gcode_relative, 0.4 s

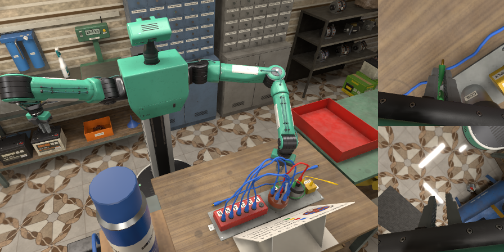R -38 -617 240, 1 0 -100, 50 87 0, 17. L 570 499 76, -3 3 -100, 75 67 0, 10. Base. Camera 1214 -219 1128, -72 25 -65, 35 93 -3

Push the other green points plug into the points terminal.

T1 G91 G1 X0.2 Y0.4 Z0.2
T2 G91 G1 X23.7 Y-24.4 Z20.4 A-17.0 B-14.5 C-2.1 S0.0
